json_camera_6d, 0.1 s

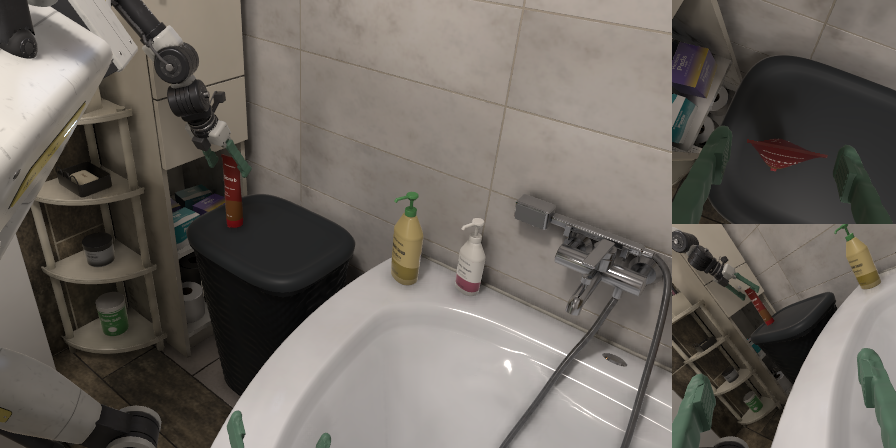R -83 310 888, -8 -46 88, 92 32 25, 124. L -276 -152 1554, 22 52 83, 87 28 -40, 91. Camera 892, 3 -85 -52
{"right": {"position": [-0.083, 0.310, 0.888], "rotation": [0.394, -0.829, -0.396, 0.916, 0.318, 0.246], "gripper": 0.124}, "left": {"position": [-0.276, -0.152, 1.554], "rotation": [0.436, -0.809, 0.393, 0.874, 0.277, -0.400], "gripper": 0.091}}

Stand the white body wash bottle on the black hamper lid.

{"right": {"position": [-0.083, 0.310, 0.888], "rotation": [0.394, -0.829, -0.396, 0.916, 0.318, 0.246], "gripper": 0.124}, "left": {"position": [-0.284, -0.137, 1.531], "rotation": [0.441, -0.809, 0.389, 0.869, 0.278, -0.409], "gripper": 0.091}}
